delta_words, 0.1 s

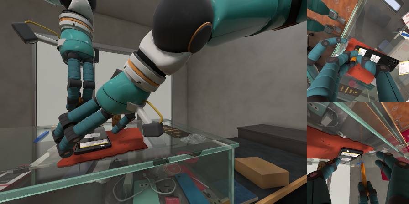R -115 67 209, -64 69 34, -47 0 -88, 85, tips 0 -51 145, 12 51 147, -12 51 147. L -165 4 222, 0 100 -1, -75 0 66, 0, tips 0 4 144, 12 -7 146, -12 -6 145. Base. Head -22 0. Camera 114, 0 0 100, 100 0 0

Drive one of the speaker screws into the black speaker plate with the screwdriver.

R right 0 close 1t500499500i500500500m500500500 L down 1 away 3 cw 26t500496498i500503499m500502499
